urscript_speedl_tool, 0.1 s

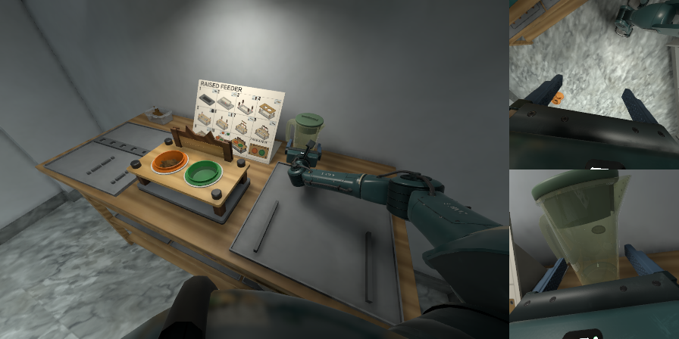R 208 442 648, 29 5 95, 96 -1 -29, 106. L -455 259 14, 0 100 1, 43 1 -90, 110. Base. Head -15 42. Camera 532, 0 67 74, 100 0 0

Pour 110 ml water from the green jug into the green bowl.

speedl(in_tool([0.020, 0.006, -0.156, 0.00, 0.00, 0.00]), a=5) # right
rq_move(8) # right
speedl(in_tool([0.000, 0.000, 0.000, 0.00, 0.00, 0.00]), a=5) # left
rq_move(0) # left
set_base([0.000, 0.000, 0.00])
set_head([0.00, 0.00])
